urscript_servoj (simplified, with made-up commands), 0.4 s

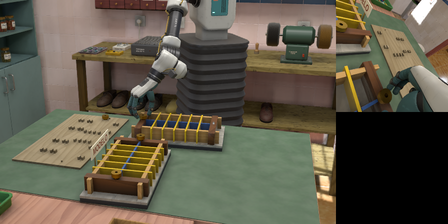R joints 28 18 70 -19 -86 71, 510 -481 85, 0 0 -100, 19 -98 0, 38, tips 14 20 124, 24 73 126, 6 73 125, -10 40 66, -21 39 60. Torso joints 441. Base. Camera 2013 -785 640, -91 25 -34, 26 97 0
servoj([0.4894, 0.3228, 1.2147, -0.3288, -1.5090, 1.2366])
rq_move(154)
set_thumb([0.014, 0.020, 0.124])
set_index([0.024, 0.073, 0.126])
set_middle([0.006, 0.073, 0.125])
set_ring([-0.010, 0.040, 0.066])
set_little([-0.021, 0.039, 0.060])
set_torso([0.441])
set_base([0.000, 0.000, 0.0000])

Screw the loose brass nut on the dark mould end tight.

servoj([0.4060, 0.3810, 1.3368, -0.1765, -1.3863, 0.9735])
rq_move(153)
set_thumb([0.015, 0.020, 0.124])
set_base([0.000, 0.000, -0.0001])
